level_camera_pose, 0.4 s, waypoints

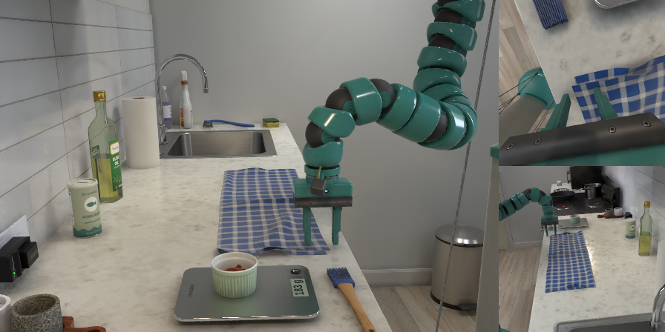R 137 392 939, 0 100 0, -100 0 -1, 44. Camera 1327, -1 25 97, 100 2 0
R534598485500600500400500499044

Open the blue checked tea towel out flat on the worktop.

R534600485500600500400500499044
